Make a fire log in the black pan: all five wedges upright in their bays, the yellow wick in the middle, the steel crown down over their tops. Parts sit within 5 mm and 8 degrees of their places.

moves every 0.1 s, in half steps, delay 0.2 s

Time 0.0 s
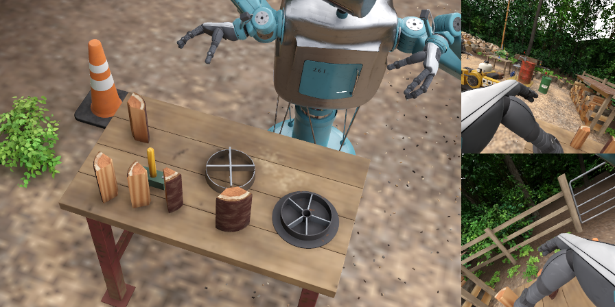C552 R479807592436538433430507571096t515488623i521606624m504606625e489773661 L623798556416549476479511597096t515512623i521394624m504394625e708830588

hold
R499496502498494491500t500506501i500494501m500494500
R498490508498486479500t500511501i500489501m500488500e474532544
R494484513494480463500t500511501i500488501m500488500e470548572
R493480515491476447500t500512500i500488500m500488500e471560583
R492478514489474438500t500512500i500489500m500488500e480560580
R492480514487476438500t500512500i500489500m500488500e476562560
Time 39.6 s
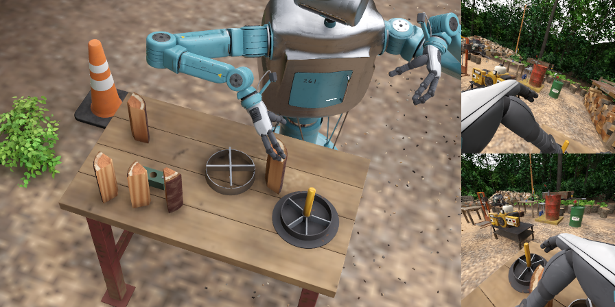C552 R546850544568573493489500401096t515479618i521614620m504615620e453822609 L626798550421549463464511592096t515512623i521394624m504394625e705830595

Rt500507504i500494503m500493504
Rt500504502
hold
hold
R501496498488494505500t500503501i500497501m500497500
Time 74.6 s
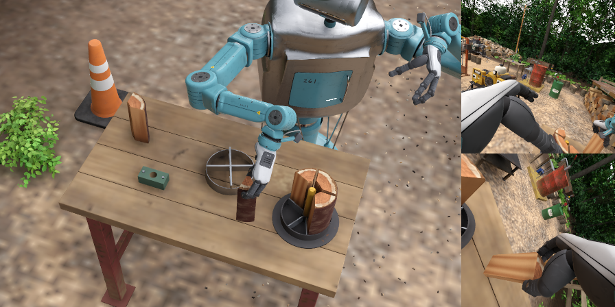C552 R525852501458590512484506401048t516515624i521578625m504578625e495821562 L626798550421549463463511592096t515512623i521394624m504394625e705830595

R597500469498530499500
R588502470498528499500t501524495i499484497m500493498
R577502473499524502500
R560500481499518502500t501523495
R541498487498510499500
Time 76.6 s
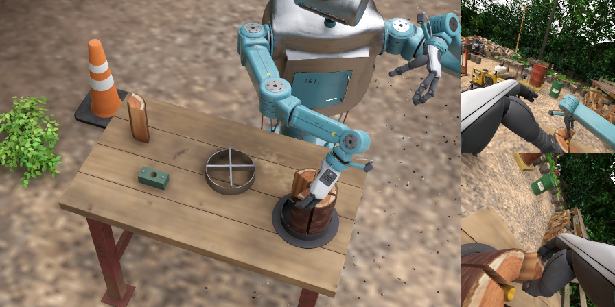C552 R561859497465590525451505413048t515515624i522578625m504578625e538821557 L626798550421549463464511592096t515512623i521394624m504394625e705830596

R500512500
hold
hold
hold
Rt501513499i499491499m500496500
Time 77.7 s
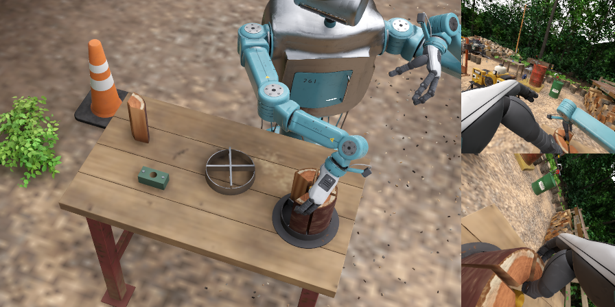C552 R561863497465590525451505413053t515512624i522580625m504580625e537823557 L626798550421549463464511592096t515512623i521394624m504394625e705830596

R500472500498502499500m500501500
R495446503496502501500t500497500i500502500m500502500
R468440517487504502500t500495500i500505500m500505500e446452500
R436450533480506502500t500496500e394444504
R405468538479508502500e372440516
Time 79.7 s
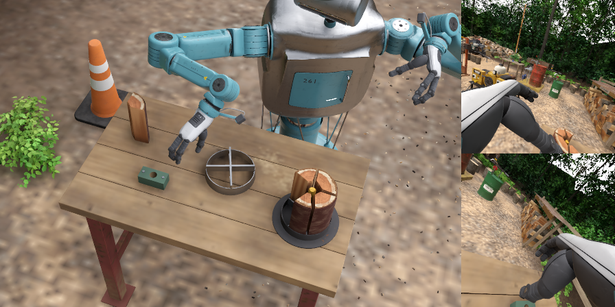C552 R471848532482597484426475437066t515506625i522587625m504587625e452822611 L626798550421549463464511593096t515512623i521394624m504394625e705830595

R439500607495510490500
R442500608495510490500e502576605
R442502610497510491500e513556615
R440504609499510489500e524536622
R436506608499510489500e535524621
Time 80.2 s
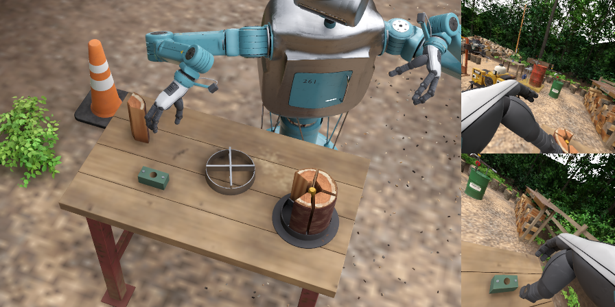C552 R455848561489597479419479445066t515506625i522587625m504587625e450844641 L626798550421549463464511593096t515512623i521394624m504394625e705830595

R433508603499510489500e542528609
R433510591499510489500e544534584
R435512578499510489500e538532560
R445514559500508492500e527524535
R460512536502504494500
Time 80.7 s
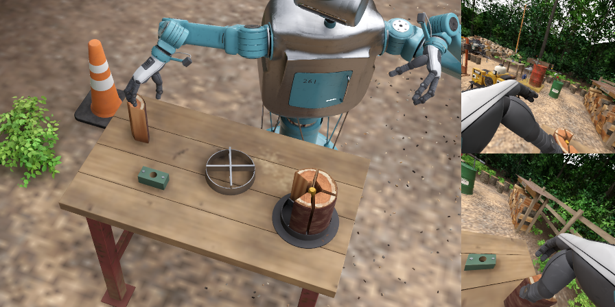C552 R437850587497597478413487453066t515506625i522587625m504587625e461852667 L626798550421549463464511593096t515512623i521394624m504394625e705830595

R478508516
R492502506
hold
R500500500500502500500
R501500498
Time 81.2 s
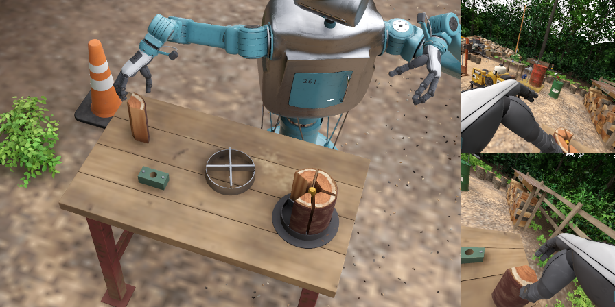C552 R432852592499598479411490455066t515506625i522587625m504587625e463854670 L626798550421549463464511592096t515512623i521394624m504394625e705830595

hold
hold
hold
R498520499
R498542499500498500500
R498550499
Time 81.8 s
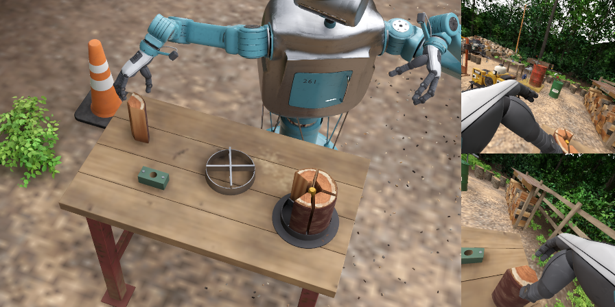C552 R432852592499598479411490455066t515506625i522587625m504587625e463854670 L626798550421549463464511592096t515512623i521394624m504394625e705830595

R500546500t500503500i499497500m500497500e519524512
R500536500t500508500i499492500m500492500
R500524500t500502500i500496500m500496500
R500512500t500508500i500495500m500498500
Rt500501500i500498500m500498500
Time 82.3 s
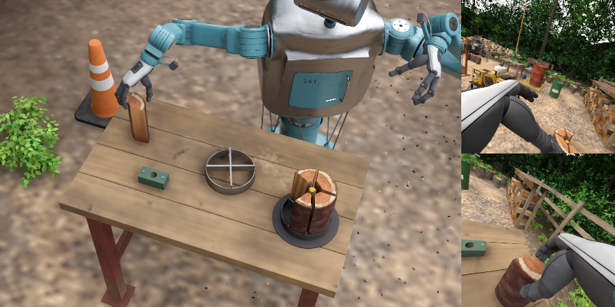C552 R431864592499598479411490455058t515510625i521583625m504583625e468859674 L626798550421549463464511592096t515512623i521394624m504394625e705830595

Rt500504500i500495500m500495500
R500500500t500504500i500501500
Rt500499500i500501500m500499500
Rt501511498i500493499m500498499
R500496500t501521496i500485498m500493498
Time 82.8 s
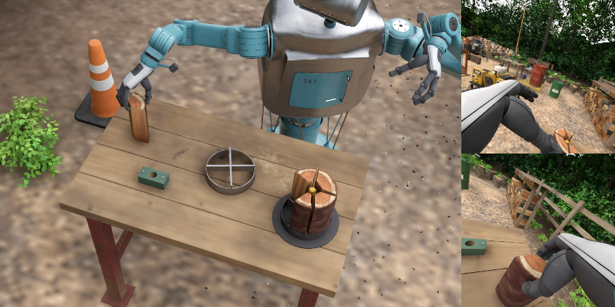C552 R431865592499598479411490455052t515513625i521581625m504580625e468859674 L626798550421549463464511592096t515512623i521394624m504394625e705830595

R500476500500494500500t502529494i499480497m500490498
R501450498500484500500
R512426489500468500500t502529493i499480496m500488497e472478475
R528416477500454500500m501489498e465472464
R552438459500450500500e467476463
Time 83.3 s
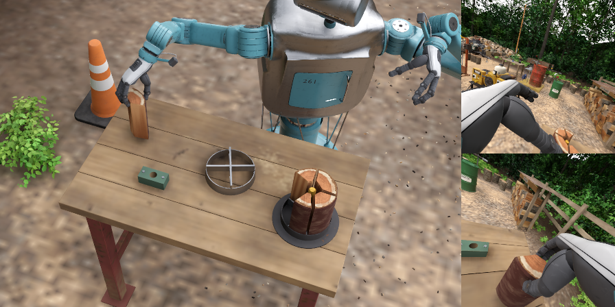C552 R432856591502598479418490444048t515515624i521578625m504579625e465856671 L626798550421549463464511593096t515512623i521394624m504394625e705830595

R571470444500450500500e474488463
R580488436500448500500t503528494i500482497e476490461
R582496435500448500500t502526494i500483497m500490498e477486460
R583500433500448500500t502524495i500485497m500491498e477484458
R582500435501450498500t502522496i499486498m500492498e476484453
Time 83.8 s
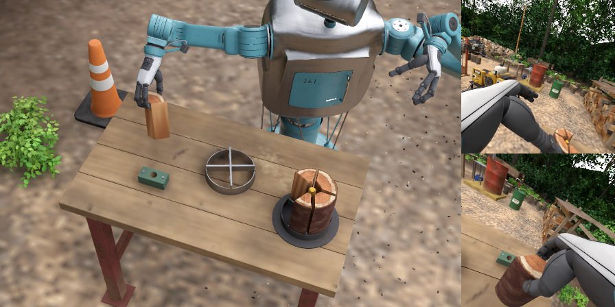C552 R451847577512598483453490412048t515515624i521578625m504579625e457851661 L626798550421549463464511592096t515512623i521394624m504394625e705830595

R582498435499450498500t502520496i499487498e477478451
R583498433498448499500i499488498m500493498e477474445
R583498433500448500500t502519497e477468437
R582500435501450498500t502521496i500487498m500492498e480466434
R582498435499450498500t502525495i500484497m500491498e485458426
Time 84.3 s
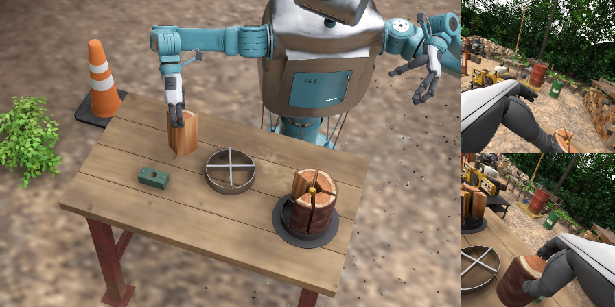C552 R474847559518598491500491400049t515515624i521578625m504579625e451844645 L626798550421549463464511592096t515512623i521394624m504394625e705830595

R582498435498450499500t502528494i500483497
R583498433500450500500m500490498
R582498435500450500500
R582498435499448498500
R583498433499448498500t502527494e522448398
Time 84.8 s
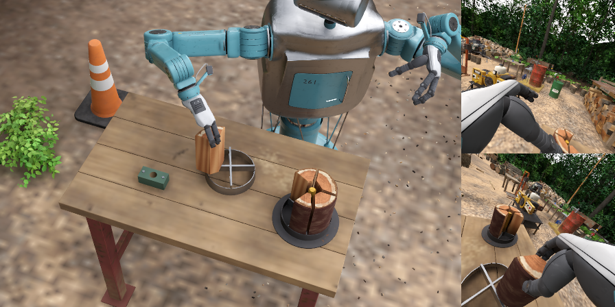C552 R497847542521598501546491412048t515515624i521578625m504578625e449831623 L626798550421549463463511592096t515512623i521394624m504394625e705830595

R583498433498450499500e536450396
R584500436498450499500t502525495i499484497m501491498e546456390
R584500436500450500500i499485497e559462388
R585500434500450500500e574470386
R587502439498450499500t502524495m500492498e585482390
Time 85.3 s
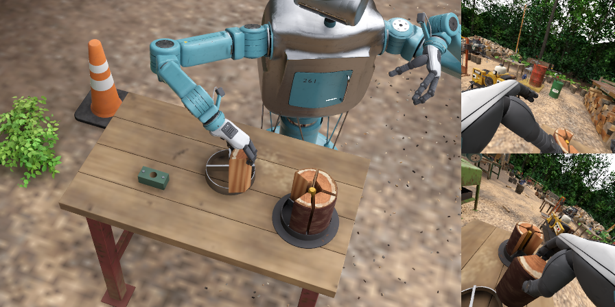C552 R520848524519598511582490443048t515515624i521578625m504578625e460819594 L626798550421549463463511592096t515512623i521394624m504394625e705830595

R590506445498450499500e596496397
R586512457498454499500e598500410
R578518469498460499500e593504428
R560516481500472500500e570506456
R540512491500486500500
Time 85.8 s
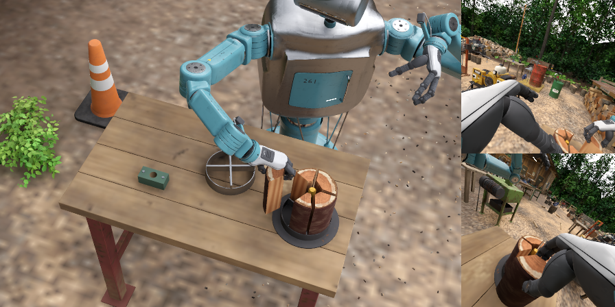C552 R543851512513597518598490484048t515515624i521578625m504578625e485817568 L626798550421549463463511592096t515512623i521394624m504394625e705830595

R518506497
R504500499
hold
hold
R516496496499498504500
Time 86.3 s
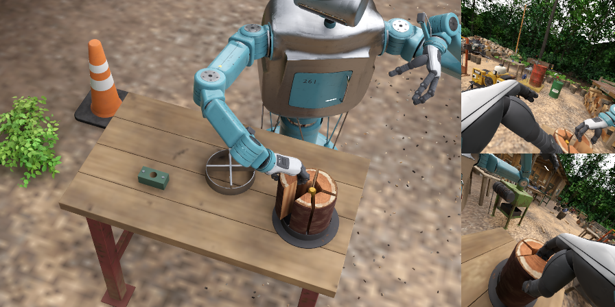C552 R548853510512597519599490490048t515515624i521578625m504578625e491818565 L626798550421549463464511592096t515512623i521394624m504394625e705830595

R529496494498498506500
R533502495
R526512497
R515520498
R506524500
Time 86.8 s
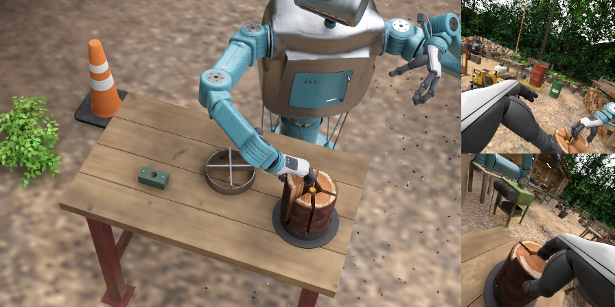C552 R554854509509598518599492491048t515515624i521578625m504578625e495818563 L626798550421549463464511592096t515512623i521394624m504394625e705830595

R502528501
R500532500
R500530500
R500522500e498504501
hold
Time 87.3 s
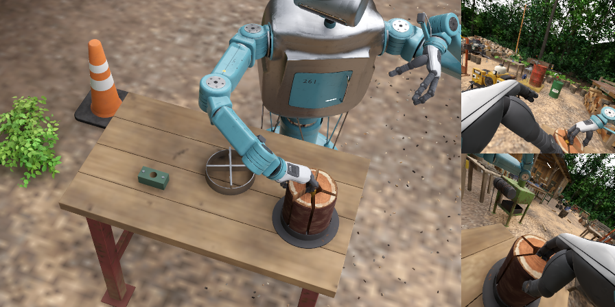C552 R555862509510598518599492491048t515515624i521578625m504578625e494822562 L626798550421549463464511593096t515512623i521394624m504394625e705830595

R500500500
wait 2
Rt501519497i500489499m500494499
Rt500506500i500496500m500498500
Rt500499500i500501500m500501500
Rt500499500i500501500m500501500
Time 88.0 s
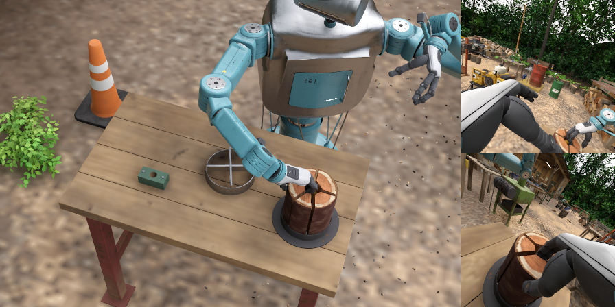C552 R555864509510598518599492491050t515514625i521578626m504579625e494822562 L626798550421549463464511592096t515512623i521394624m504394625e705830595

Rt500499500i500502500m500502500
Rt500498500i500502500m500502500
Rt500496500i500504500m500504500
R500494500i500503500m500502500
R500472500499496498500t500498500i500501500
R494450505497492495500t500504500i500497500m500497500
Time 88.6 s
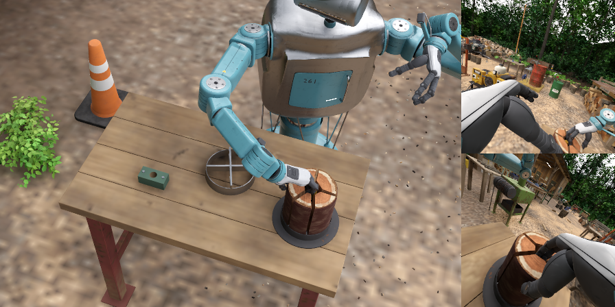C552 R555864509510598518599492491057t516510625i521582626m504582625e494822562 L626798550421549463464511592096t515512623i521394624m504394625e705830595

R471444527495482490500t500510500i500491500m500495500
R443450550490472484500t500512500i500494500m500495500
R423476569485466481500t499504500i500495500m500495500e417504546
R416502577482464482500t499503500i500496500m500495500
R415518581480464484500i500497500m500499500
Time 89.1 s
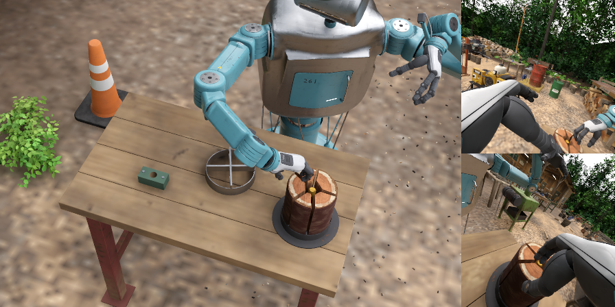C552 R547852516516598514598483508044t516518625i521576626m504578625e483820569 L626798550421549463464511593096t515512623i521394624m504394625e705830595

R416530579477464487500t501512498i500492499m500497499
R417542575474466488500t500502500i500498500m500499500
R421552574471466491500t501511498i500493499m500495499
R427564570468466495500t500496500i500503500m500499500
R433574563465468498500
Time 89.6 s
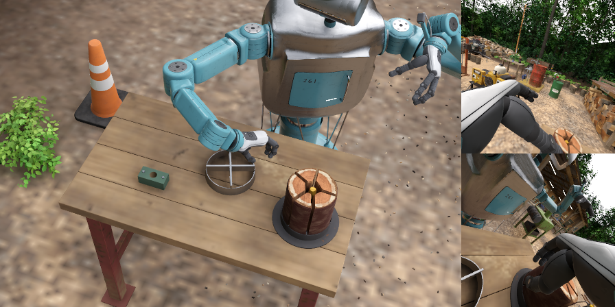C552 R525859536527596499587476543033t515524624i521570625m504574625e462828589 L626798550421549463464511593096t515512623i521394624m504394625e705830596

R444576554466470502500
R458572544469474507500
R470558531475480507500
R482540520484488506500
R491520510493494504500
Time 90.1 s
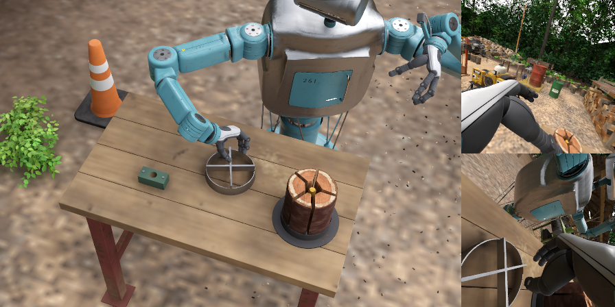C552 R509878550529593477572495569036t515521624i521573625m504573625e453833607 L626798550421549463464511593096t515512623i521394624m504394625e705830596

hold
hold
hold
R500520500
R502540501
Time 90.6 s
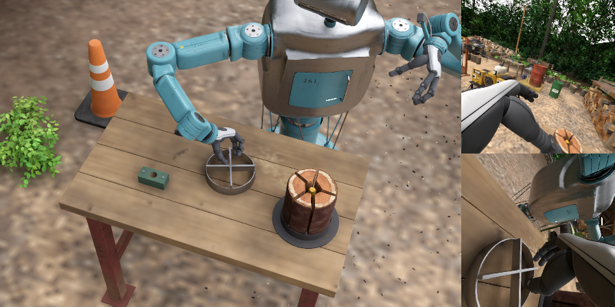C552 R508882552528592473569500572036t515521624i521573625m504573625e452833608 L626798550421549463464511592096t515512623i521394624m504394625e705830596

R502548501
R500546500t500502500i500498500m500498500
R500536500t500507500i500493500m500493500
R500524500t500511500i500489500m500489500
R500512500t500510500i500489500m500489500
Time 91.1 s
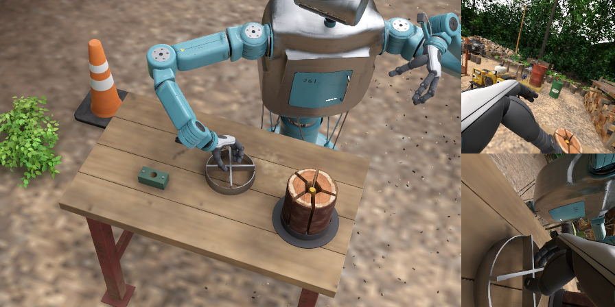C552 R508893552528592473569500572032t515523624i521570625m504571625e453835608 L626798550421549463464511592096t515512623i521394624m504394625e705830596

Rt500499500i499500500m500501500
Rt501508497i499496498m500498498
Rt503520493i499490495m500496497
Rt502518494
Ri500492497m500494498
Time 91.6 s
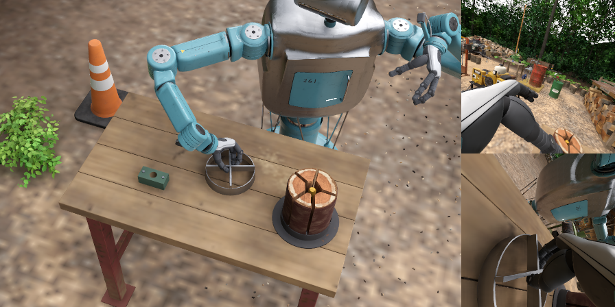C552 R508894552528592473569500572018t515531623i520562624m504566625e453835607 L626798550421549463464511592096t515512623i521394624m504394625e705830596

Rt503517494i500491497m500493497
Rt503520493i500489496m500492497
Rt503521492i500488496
R500496500t503523491i500485495m500489496
hold
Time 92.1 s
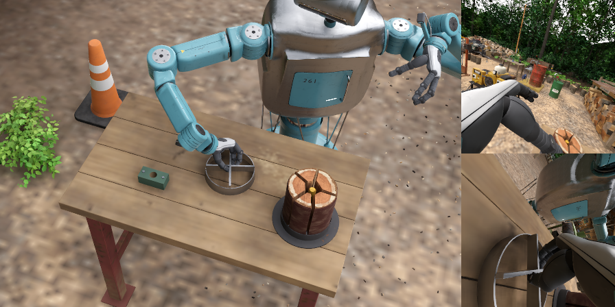C552 R508894552528592473569500572016t515532623i520561624m504566624e453835607 L626798550421549463464511592096t515512623i521394624m504394625e705830596

hold
hold
R500474500500504500500
R500446500500506500500
R502414501498508499500
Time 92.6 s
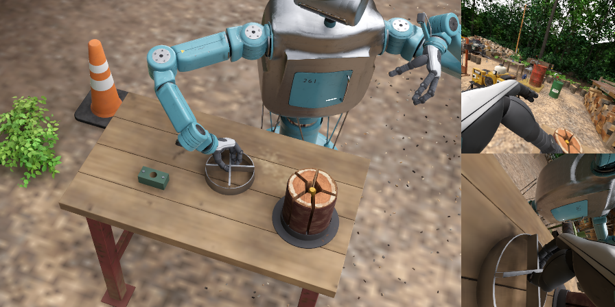C552 R508893552528592473570500572015t516532623i520561624m504564624e453835608 L626798550421549463464511592096t515512623i521394624m504394625e705830596

R504392501500512500500
R511386499500514500500t500525491m500491497
R516390496500516500500e499480498
R526394491500514500500e502476486
R536400486500514500500
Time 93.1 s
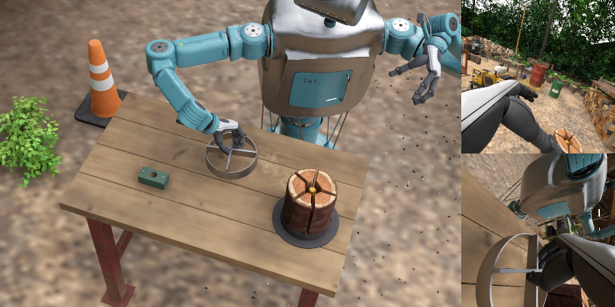C552 R510866551524592470577500563015t517532623i520561624m504564625e452830610 L626798550421549463464511592096t515512623i521394624m504394625e705830595

R553412478500514500500
R569428473498514499500t499524490m500490496
R584454465498514499500
R592476457501514498500
R593488449501514498500e541480433
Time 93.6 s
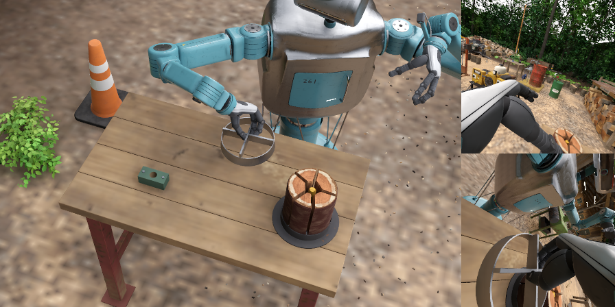C552 R525846545520592467585501553015t517532624i520561624m504564625e457824597 L626798550421549463464511592096t515512623i521394624m504394625e705830595

R588494443498514499500e547478435
R584496437498514499500e553480435
R581498432498514499500e559486434
R578500427498516499500t498524490e565484438
R575498424498516499500e567484445
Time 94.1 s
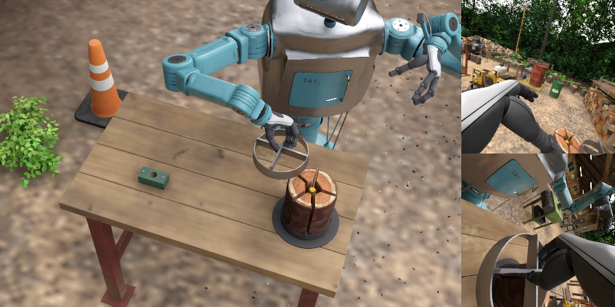C552 R549846529515592465591501541015t517532624i520561624m505564625e471820579 L626798550421549463463511592096t515512623i521394624m504394625e705830595

R566498428498514499500e567492449
R557498436498510499500e563496458
R542500450498508499500e551494469
R527498466e532494485
R512498483
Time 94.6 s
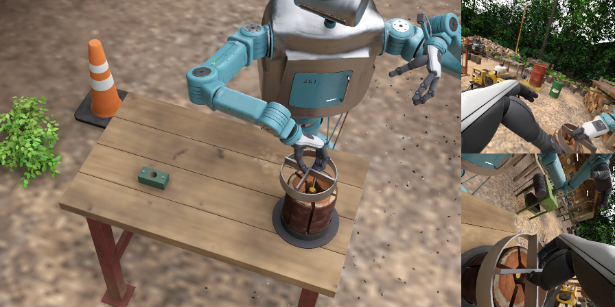C552 R566846511511592464595500531015t517532624i520561624m505564625e489817566 L626798550421549463463511592096t515512623i521394624m504394625e705830595

Rt497524490
hold
hold
R499500502499490504500
R500508500500482506500
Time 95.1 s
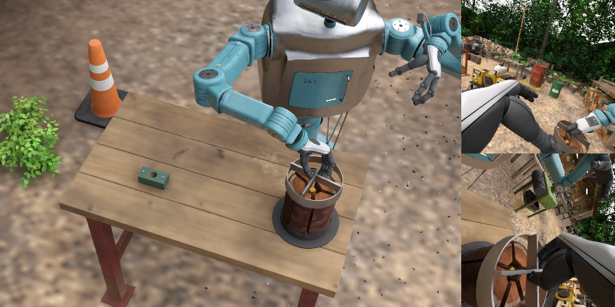C552 R567847509511592463595500530015t516532623i520561624m505565625e491817565 L626798550421549463464511593096t515512623i521394624m504394625e705830595

R500512500501486504500
R499514502
R499518502
R499522502
R499522502
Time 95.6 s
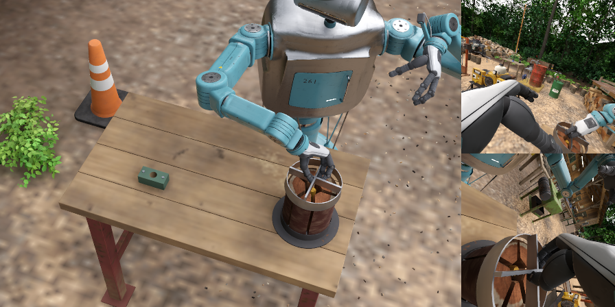C552 R567851509512593464592503539015t516533623i520561624m505565625e493819564 L626798550421549463464511592096t515512623i521394624m504394625e705830595

R499520502
hold
hold
hold
R500500500t498512496i500493498m500494498
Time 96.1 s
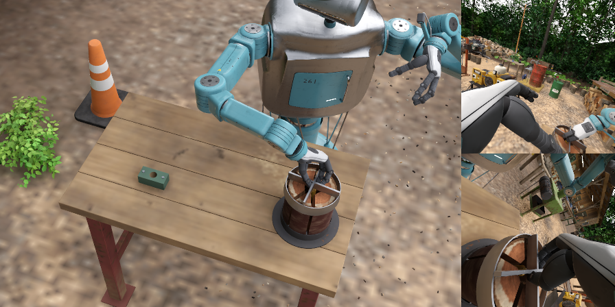C552 R567856509512592464592503539016t516532624i520561624m505565625e492822564 L626798550421549463464511592096t515512623i521394624m504394625e705830595

R500498500t500501500i500499500m500499500
Rt500499500i500501500m500501500
Rt500499500i500501500m500502500
Rt500498500i500502500m500503500
Rt499498500i500503500m500503500
Rt499493500i500507500m500505500
Rt499493500i501507500m500503500
R500502500i501504500
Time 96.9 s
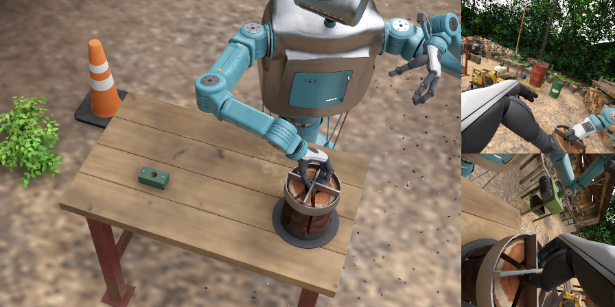C552 R567855509512592464592503538022t516529624i520564625m505568625e492822564 L626798550421549463464511592096t515512623i521394624m504394625e705830595

Rt500498500
R500502500i500500501
hold
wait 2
R499472502500504500500e499480504
R494444500501508498500t500497501i500504500m500503500e495470509
